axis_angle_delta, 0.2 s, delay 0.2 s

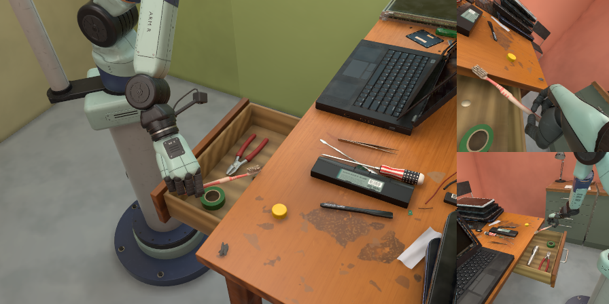R 147 -468 766, 2 -14 -99, 27 -95 14, 0, tips 19 36 107, 19 55 108, 6 45 63, -10 43 56, -22 41 51. Camera 173 -1063 1447, 7 71 -70, 98 -20 -10

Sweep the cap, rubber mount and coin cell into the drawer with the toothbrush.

position: 0.0 0.1 -0.1; rotation: 0.42 0.91 -0.01 0.5; thumb: 0.2 1.9 -1.2; index: 0.3 -1.7 -1.3; middle: 0.0 0.0 0.0; ring: 0.0 -0.1 0.1; little: 0.0 0.0 0.0
